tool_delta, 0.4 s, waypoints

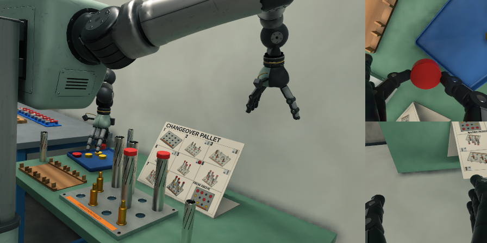R 300 98 941, 23 94 26, -75 0 66, 126, tips 0 -75 145, 23 74 147, 0 74 147, -23 74 147. L -331 392 1339, -1 100 2, 16 -1 99, 39, tips 0 29 144, 23 -85 142, 0 -28 146, -23 -88 140. Base. Camera 524, 2 18 98, 99 -12 0

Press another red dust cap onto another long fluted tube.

R500500500500500500500i500500500m500500500 L461465416501500517485t500471489i500503501m500543480r500507504 B500500500
